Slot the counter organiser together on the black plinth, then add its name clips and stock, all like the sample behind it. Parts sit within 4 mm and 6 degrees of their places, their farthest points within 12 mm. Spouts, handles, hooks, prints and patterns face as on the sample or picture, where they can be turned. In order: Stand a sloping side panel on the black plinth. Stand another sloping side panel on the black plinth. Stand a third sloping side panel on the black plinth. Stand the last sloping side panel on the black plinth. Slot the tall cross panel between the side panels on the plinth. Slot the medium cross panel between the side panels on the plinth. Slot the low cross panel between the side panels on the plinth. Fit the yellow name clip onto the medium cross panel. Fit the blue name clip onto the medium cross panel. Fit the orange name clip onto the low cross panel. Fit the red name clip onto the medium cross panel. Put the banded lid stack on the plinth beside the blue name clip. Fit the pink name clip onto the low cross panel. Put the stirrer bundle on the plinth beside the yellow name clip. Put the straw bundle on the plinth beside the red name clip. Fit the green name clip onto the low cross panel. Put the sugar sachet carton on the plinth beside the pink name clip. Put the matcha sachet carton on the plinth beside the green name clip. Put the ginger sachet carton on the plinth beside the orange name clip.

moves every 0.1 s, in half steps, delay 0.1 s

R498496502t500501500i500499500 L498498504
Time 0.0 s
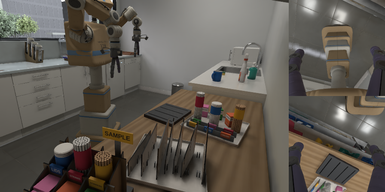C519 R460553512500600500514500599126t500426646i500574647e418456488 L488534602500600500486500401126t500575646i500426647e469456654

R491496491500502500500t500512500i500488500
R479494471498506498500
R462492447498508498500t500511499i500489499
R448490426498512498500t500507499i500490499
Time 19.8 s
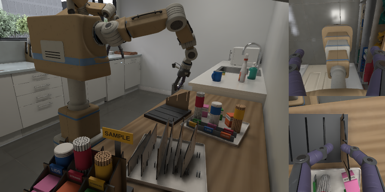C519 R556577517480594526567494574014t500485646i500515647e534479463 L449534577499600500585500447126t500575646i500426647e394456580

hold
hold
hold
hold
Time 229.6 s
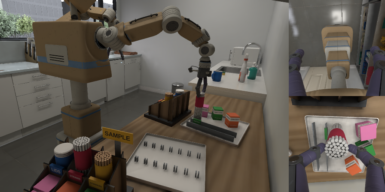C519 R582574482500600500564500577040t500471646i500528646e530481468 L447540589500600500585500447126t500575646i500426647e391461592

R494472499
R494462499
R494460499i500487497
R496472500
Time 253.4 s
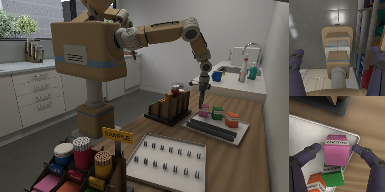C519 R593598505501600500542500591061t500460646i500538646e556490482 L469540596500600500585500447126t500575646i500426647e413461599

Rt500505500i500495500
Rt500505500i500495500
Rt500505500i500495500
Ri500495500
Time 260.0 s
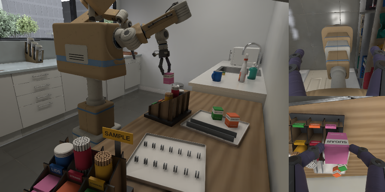C519 R539555538515598488563500577046t500468646i500531646e547469502 L467539605500600500585500447126t500575646i500426647e412461609

hold
hold
hold
R500496480e498498486
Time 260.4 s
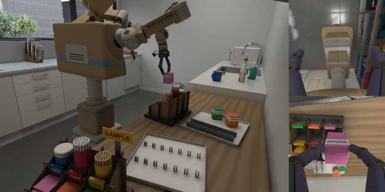C519 R539555539515598487563500577046t500468646i500531646e547469503 L467540607500600500585500447126t500575646i500426647e412461609

R504496464498500498500e495494471
R505500454e496496463 L496498502
R506508452498500498500e498500464
R502528464498500498500e500502484
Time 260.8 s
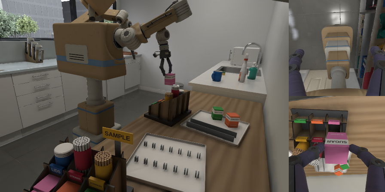C519 R540556531516598487563500578046t500468646i500531646e546468496 L467540607500600500585500447126t500575646i500426647e412461609

R500544482e501502512
R499544494e501500524
R496534498e501500524
R496518498e500500514
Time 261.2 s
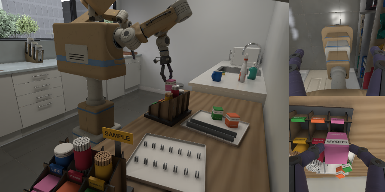C519 R541566528517598486563500578046t500468646i500531646e546468496 L467540607500600500585500447126t500575646i500426647e412461610

Re500502504
hold
hold
R496514502
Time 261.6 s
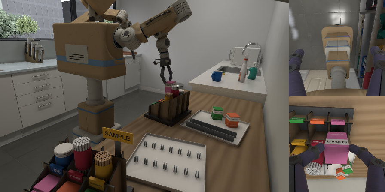C519 R541567527517598486563500578046t500468646i500531646e546468498 L467540607500600500585500447126t500575646i500426647e412461610

R496532504498500498500
R498536502
R500536498
R500536496
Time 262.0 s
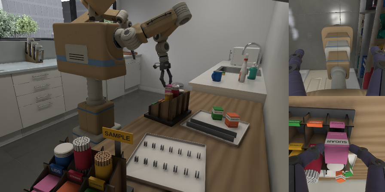C519 R541574528518597485563500578046t500468646i500531646e548471503 L467540607500600500585500447126t500575646i500426647e412461609

R498534496
R498534498
R498536498
R496540498
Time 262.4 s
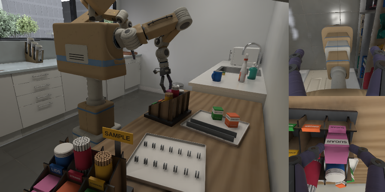C519 R542583527518597485563500578046t500468646i500531646e550476507 L467540607500600500585500447126t500575646i500426647e412461610

R496540500
R496530500
R496518500
R496508500
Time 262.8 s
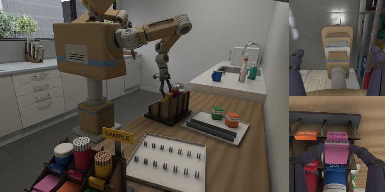C519 R542591527518597485563500578046t500468646i500531646e552482511 L467540607500600500585500447126t500575646i500426647e412461610

hold
hold
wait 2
R498496502
hold
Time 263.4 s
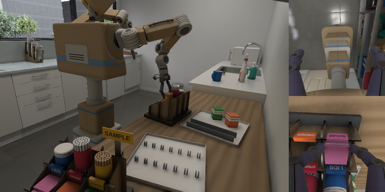C519 R542592527518597485563500578046t500468646i500531646e552483512 L467540607500600500585500447126t500575646i500426647e412461610

Rt500507499i500490498
Rt500502500i500497500
Rt500499500i500501500
Rt500497500i500503500
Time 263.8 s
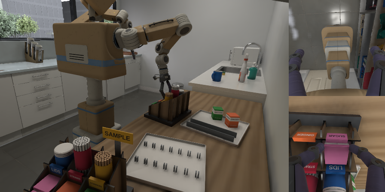C519 R542592527518597485563500578047t500468646i500531647e552483512 L467540607500600500585500447126t500575646i500426647e412461610

Ri500503500
Rt500498500
Ri500502500
hold
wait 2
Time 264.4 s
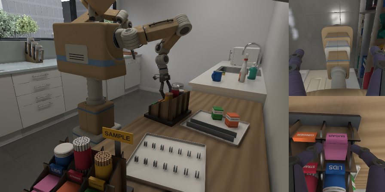C519 R542592528518597485563500578054t500465646i500535647e552483512 L467540607500600500585500447126t500575646i500426647e412461610

R492494501t500512500i500488500
R485492504e499506508
R481492508500498500500t500511500i500488500e509530493
R485492506t500503499i500495499e517550472
Rt500502500i500497500e513538475
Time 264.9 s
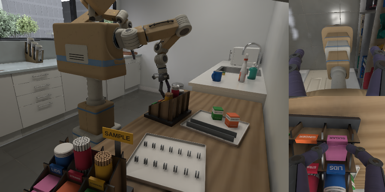C519 R539592529518597486562500578032t500476646i500524647e553486512 L467540607500600500585500447126t500575646i500426647e412461609

Rt500503499i500495499
R498496500t500499500i500501500
Rt500503500i500495499
R498502500t500500501i500501501
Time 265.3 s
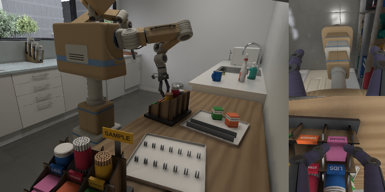C519 R539591529518597486562500578026t500478645i500520646e554490509 L467540607500600500585500447126t500575646i500426647e412461610

R498506496500502498500
R501504494e500494502 L496498498
R502500496i500501500e498488502
R502498496e500490496
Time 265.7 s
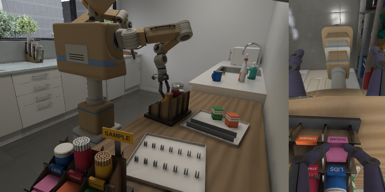C519 R540592528518597486563500578026t500478646i500521647e554490509 L467540607500600500585500447126t500575646i500426647e412461609

R503496494i500501500e498494496
Re498496500
hold
R496486500e496484504
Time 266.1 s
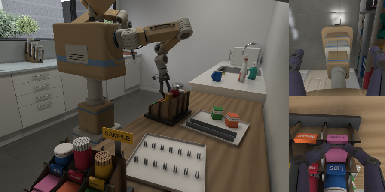C519 R541592528519597485563500578026t500478646i500521647e554489509 L467540607500600500585500447126t500575646i500426647e412461609

R494474501e491468507
R494464501e490458501
R496460500e486458498
R498474500e492474497
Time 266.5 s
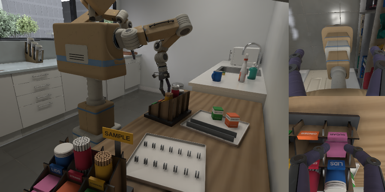C519 R540588528518597486563499578027t500478646i500521647e552483510 L467540607500600500585500447126t500575646i500426647e412461609

Re498492500
hold
hold
R496478500
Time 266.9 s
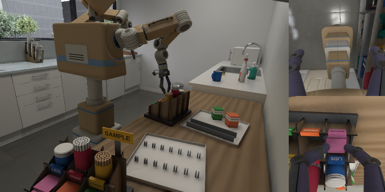C519 R541585528518597486563500578027t500478646i500521647e551479509 L467540607500600500585500447126t500575646i500426647e412461609

R496458500e487466486
R496454500e479448492
R496460498e476450495
R496474500e486470496
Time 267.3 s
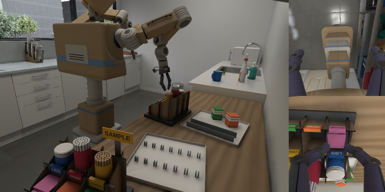C519 R540579528519597486563499578027t500478646i500521647e548472507 L467540607500600500585500447126t500575646i500426647e412461610

R498490500
hold
hold
R496498500
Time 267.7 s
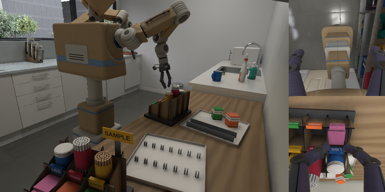C519 R541576528518597486563500578027t500478646i500521647e546468507 L467540607500600500585500447126t500575646i500426647e412461609

R494508499e493500509 L494508499e502512498
R496524500e488510515 L496526500e504528498
R496536500e490524513 L496538500e504540498
R498536500e493530507 L496538498e504542498
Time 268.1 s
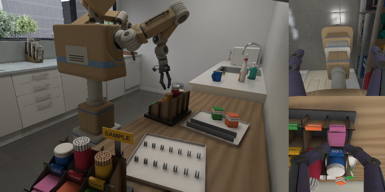C519 R540579528519597485563500578027t500478646i500521647e545469509 L467543607500600500585500447126t500575646i500426647e412464610

R498530500e494526503 L496530498e502536496
R496514500e494512503 L496514500e502520496
L496502500
hold
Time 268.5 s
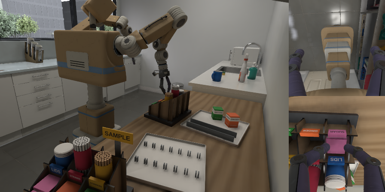C519 R540586528518597486563500578027t500478646i500521647e543474510 L467550607500600500585500447126t500575646i500426647e412471609

hold
hold
R509480493500496502500t500498500i500502500e506502466
R522460486500494502500t500486500i500514500e506500428
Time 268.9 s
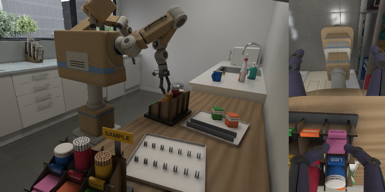C519 R541585528518597485563500578027t500478646i500521647e543474510 L467550607500600500585500447126t500575646i500426647e412470609

R537440480502492502500t500483500i500517500e497494405
R549428474502490504500e483486403
R564434467501488506500e478490413
R573454462501484506500
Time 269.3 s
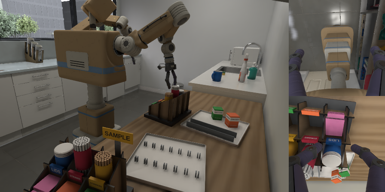C519 R550572523516598488557501582058t500462646i500537647e542472490 L467550607500600500585500447126t500575646i500426647e412470610

R581476459501482506500t500499500
R588494456501482506500
R592506452501482506500
R592514452501480506500
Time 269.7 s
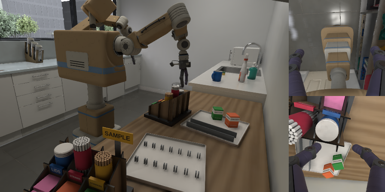C519 R569569515510599493545502589061t500461646i500538647e540476476 L467550607500600500585500447126t500575646i500426647e412471610

R588522454502480504500
R586532454502482504500
R586538454502482504500
R586538456502482502500
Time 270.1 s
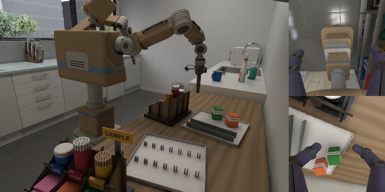C519 R588575505504600496532502595061t500461646i500538647e544482476 L467550607500600500585500447126t500575646i500426647e411470610

R583538457504482502500
R577534461504484502500
R562526467502486502500
R543518477502490500500
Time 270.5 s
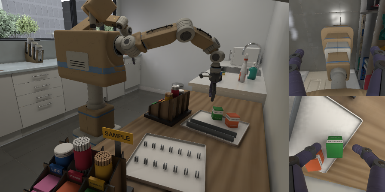C519 R606584496500600500520500598061t500461646i500538647e551491486 L467550607500600500585500447126t500575646i500426647e411470610

R519508488
hold
R498496500
hold
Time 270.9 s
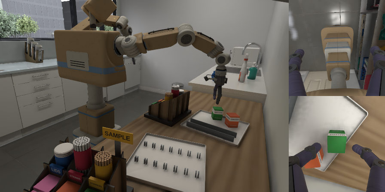C519 R610586494500600500517500599061t500461646i500538647e553496491 L467550607500600500585500447126t500575646i500426647e411470610

R496496500
R494500497
R494514497
R494530499
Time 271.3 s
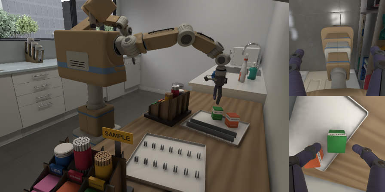C519 R610587494500600500517500599061t500461646i500538647e553497491 L467550607500600500585500447126t500575646i500426647e411470610

R492538499
R492536499498500498500
R494530499
R494522499
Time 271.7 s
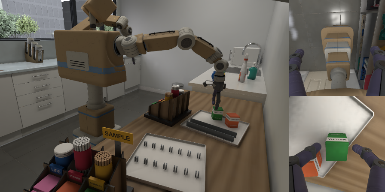C519 R610596494501600499517501599061t500461646i500538647e554501491 L467550607500600500585500447126t500575646i500426647e411470610

R494512499
hold
hold
R496494500t500505500i500495500
hold
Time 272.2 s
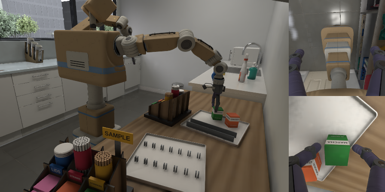C519 R610598494501600499517500599061t500461646i500538647e554503491 L467550607500600500585500447126t500575646i500426647e411470610

Rt500505500i500495500
Rt500505500i500495500
Rt500505500i500495500
Rt500505500i500495500
